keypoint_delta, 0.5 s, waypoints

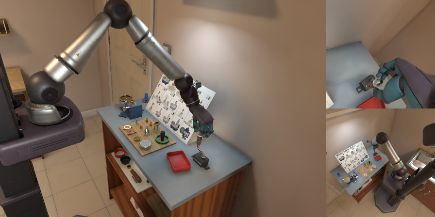R 195 556 789, -5 100 4, 84 7 -54, 27, tips 16 26 124, 24 67 126, 6 68 125, -10 40 66, -21 39 59. Base. Camera 713, 3 49 87, 100 -6 0

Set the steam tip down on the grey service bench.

R496499502531501508484498493t500505500i500493500m500495500r500500500l501500499 B500500500
